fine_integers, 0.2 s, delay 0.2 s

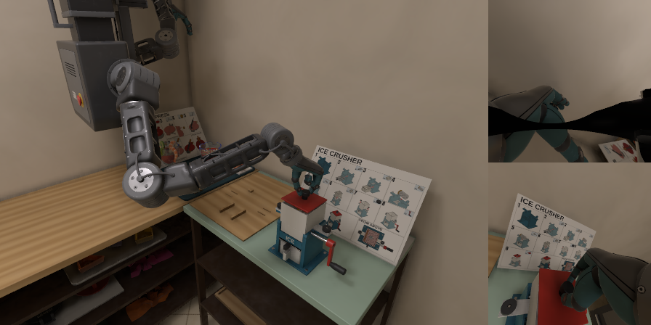R 362 -651 1105, 5 0 -100, 91 -42 4, 11, tips 14 29 124, 15 64 125, 6 45 63, -11 43 56. L 532 393 1544, 0 0 -100, -100 0 0, 96, tips 15 12 123, 21 -106 124, 4 -106 125, -13 -107 122. Base. Camera -262 -1113 1551, 57 70 -42, 77 -63 0
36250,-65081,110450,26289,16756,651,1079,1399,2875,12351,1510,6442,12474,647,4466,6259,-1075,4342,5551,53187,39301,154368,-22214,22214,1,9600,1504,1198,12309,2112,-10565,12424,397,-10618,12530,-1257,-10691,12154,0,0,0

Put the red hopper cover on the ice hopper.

36051,-64949,109982,25769,16481,917,0,1519,4653,11779,1788,4611,11847,644,4469,6251,-1077,4345,5543,53188,39299,154369,-22215,22213,0,9600,1504,1195,12310,2112,-10562,12425,397,-10616,12531,-1257,-10692,12153,-21,-2,0
